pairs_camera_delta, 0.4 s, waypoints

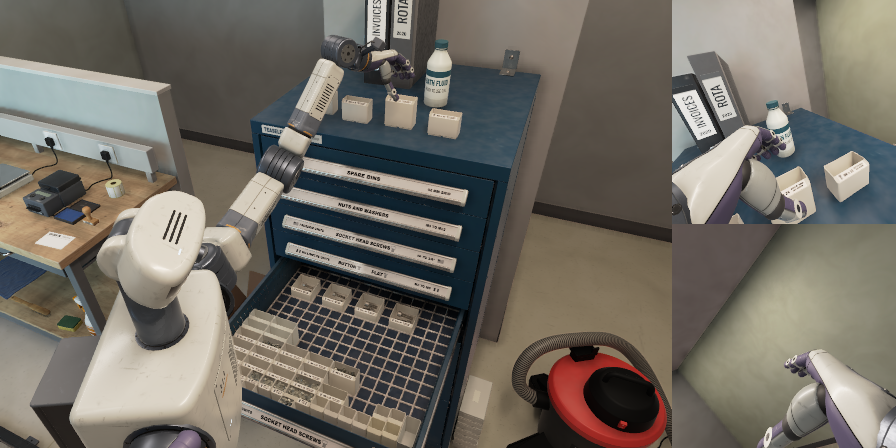R -52 150 262, 65 -41 64, 74 16 -65, 96, tips 15 -12 123, 21 106 124, 4 106 125, -13 107 122, -28 104 102. L 180 -376 1302, 57 64 51, -48 77 -42, 77, tips 15 -1 125, 21 -93 126, 4 -93 125, -12 -93 122, -26 -91 108. Base. Camera 1277, -2 -80 -60

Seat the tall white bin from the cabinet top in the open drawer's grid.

R: position x=+0 y=+0 z=+0 | L: position x=+4 y=-5 z=+9 rotation rx=+0.3 ry=-0.1 rz=-0.4 grip=+1 thumb thumb_x=+0 thumb_y=+0 thumb_z=+0 middle middle_x=+0 middle_y=+1 middle_z=+0 ring ring_x=+0 ring_y=+0 ring_z=+0 little little_x=-1 little_y=-3 little_z=-2 | base forward=+0 left=+0 turn_left=+0.0
